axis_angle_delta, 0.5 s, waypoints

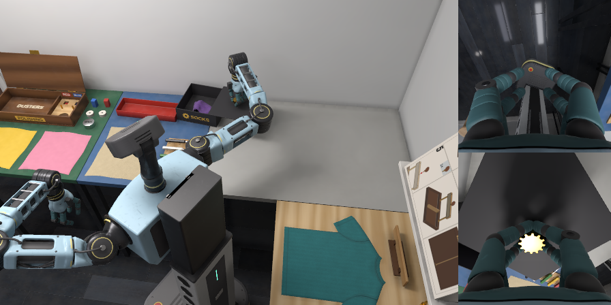R 216 -679 156, 1 0 -100, -87 49 0, 0, tips 20 -8 127, 19 3 128, -19 15 129, -19 -23 130. L 386 174 111, 0 0 -100, 35 -94 0, 30, tips 19 23 131, 19 -23 131, -19 -23 131, -19 23 131. Base. Camera -579 417 1279, 42 -53 -74, -81 -59 -3

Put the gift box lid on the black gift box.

right position: -7.0 -1.4 0.1; rotation: 0.02 0.00 -1.00 4.9; thumb: -0.1 1.0 -0.5; index: 0.0 -1.9 -1.3; middle: 0.0 -2.6 -1.3; ring: 0.0 2.8 -1.2
left position: 0.0 0.0 0.0; rotation: -0.91 -0.38 -0.17 0.1; gripper: 3.0; index: 0.0 0.0 0.0; middle: 0.0 0.0 0.0; ring: 0.0 0.1 0.0
base: 0.9 -0.1 4.3
